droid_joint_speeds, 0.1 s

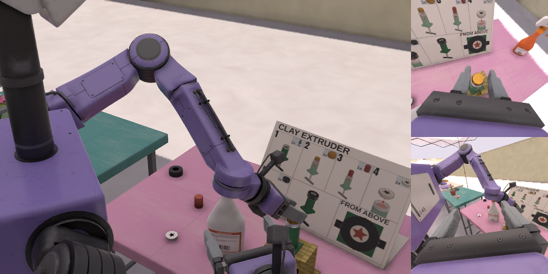R joints 142 123 42 138 127 72 -91, 335 -192 366, 14 99 -7, 99 -13 8, 94. L joints 118 10 49 104 31 65 96, 588 9 198, 78 -4 -63, -5 -100 0, 40. Torso joints 738. Base. Camera 44 -737 875, 34 81 -47, 92 -39 0

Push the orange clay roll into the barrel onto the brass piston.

[0.00, 0.00, 0.00, 0.01, 0.00, 0.00, 0.00, 0.00, 0.43, 0.32, 0.10, 0.30, 0.36, 0.11, -0.29, 0.58, 0.000, 0.000, 0.000, 0.00]
